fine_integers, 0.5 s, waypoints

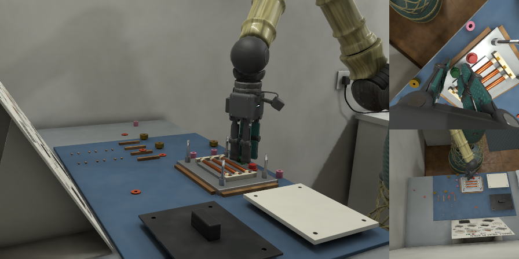R 675 -180 50, -1 0 -100, 93 38 -1, 27. Base. Camera 1327 525 342, -56 -79 -24, -82 57 3
67489,-17999,4984,-17479,-26021,31,2742,0,0,0

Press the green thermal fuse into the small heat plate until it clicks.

67815,-18217,4969,-21014,-23291,124,2742,-19,0,0
